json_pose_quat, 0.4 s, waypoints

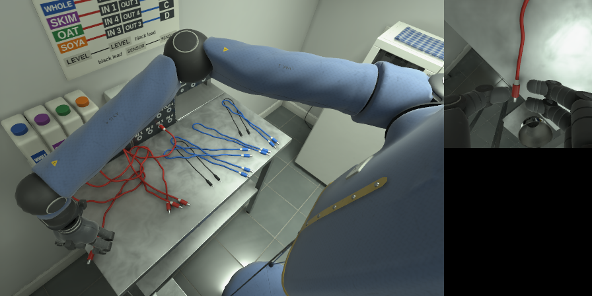R 665 371 47, 0 0 -100, -80 -59 0, 23, tips 0 -24 159, 15 22 161, -15 22 160. Base. Camera 244 391 898, 31 -55 -77, -80 -59 10
{"arm": {"position": [0.665, 0.371, 0.047], "rotation": [0.001, -0.893, 0.450, 0.000], "gripper": 0.023, "thumb": [0.000, -0.024, 0.159], "index": [0.015, 0.022, 0.161], "middle": [-0.015, 0.022, 0.160]}, "base": [0.000, 0.000, 0.000]}

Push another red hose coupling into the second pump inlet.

{"arm": {"position": [0.666, 0.375, 0.019], "rotation": [0.015, -0.894, 0.446, 0.026], "thumb": [0.000, -0.024, 0.158], "middle": [-0.015, 0.023, 0.161]}}
